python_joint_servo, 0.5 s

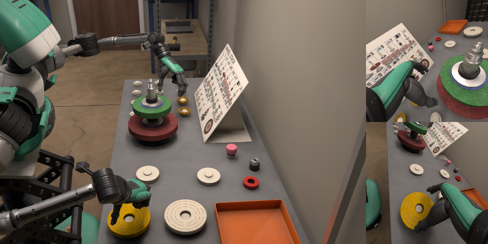R joints 139 116 -121 121 106 -72 -32, 369 -366 858, -12 13 -98, 74 67 0, 96, tips 15 -12 123, 23 105 125, 6 106 125, -10 40 66, -21 39 60. L joints 97 54 -75 88 107 -65 -4, 587 160 943, -20 -24 -95, -76 65 0, 80, tips 15 1 124, 24 -94 125, 6 -95 125, -10 -40 66, -21 -40 59. Torso joints 167. Base. Camera 371 -1066 1574, 18 83 -53, 98 -21 0
right.servo_j([2.418, 2.021, -2.120, 2.118, 1.855, -1.263, -0.564])
right.gripper.move(0.096)
right.move_thumb(0.015, -0.012, 0.123)
right.move_index(0.023, 0.105, 0.125)
right.move_middle(0.006, 0.106, 0.125)
right.move_ring(-0.010, 0.040, 0.066)
right.move_little(-0.021, 0.039, 0.060)
left.servo_j([1.701, 0.935, -1.308, 1.533, 1.871, -1.134, -0.061])
left.gripper.move(0.080)
left.move_thumb(0.015, 0.001, 0.124)
left.move_index(0.024, -0.094, 0.125)
left.move_middle(0.006, -0.095, 0.125)
left.move_ring(-0.010, -0.040, 0.066)
left.move_little(-0.021, -0.040, 0.059)
torso.move(0.167)
base.move(0.000, 0.000, 0.000)

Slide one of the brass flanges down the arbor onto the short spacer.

right.servo_j([2.417, 2.020, -2.123, 2.117, 1.855, -1.260, -0.566])
right.move_thumb(0.016, -0.012, 0.124)
right.move_index(0.023, 0.106, 0.124)
right.move_middle(0.005, 0.106, 0.125)
right.move_ring(-0.010, 0.041, 0.066)
left.servo_j([1.634, 0.797, -1.312, 1.190, 1.767, -1.103, -0.420])
left.move_thumb(0.015, 0.000, 0.124)
